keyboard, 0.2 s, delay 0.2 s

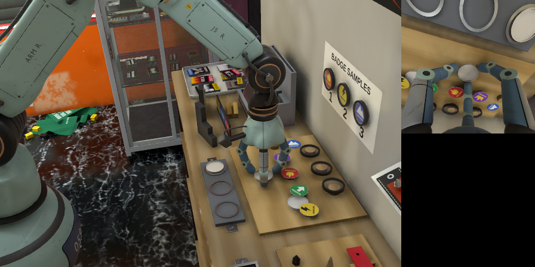R 86 606 766, 0 100 0, 11 0 99, 44, tips 0 -29 147, 26 15 147, -27 15 146. Base. Camera 629, -5 54 84, 100 9 0

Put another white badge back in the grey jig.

> x10 thumb 0 0 -1 index 0 -1 -1 middle 0 0 -1
